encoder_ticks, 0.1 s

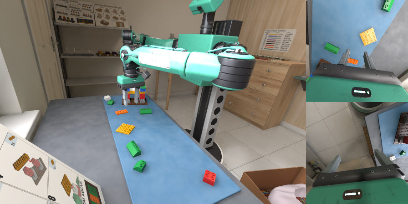R joints 100 67 -90 123 -82 96 -113, 464 -320 192, 0 -1 -100, 18 98 -1, 110. L joints 89 41 -88 101 89 -91 -19, 594 188 123, 0 -1 -100, 98 20 0, 44. Torso joints 513. Base. Camera 776 788 401, -40 -82 -40, -91 42 6
3185,2815,1026,3452,1112,3144,762,110,3059,2517,1042,3193,3063,1018,1832,44,513,0,0,2048

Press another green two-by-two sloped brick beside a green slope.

3185,2815,1026,3452,1112,3144,761,110,3045,2576,1046,3173,3053,1018,1827,44,513,0,0,2048
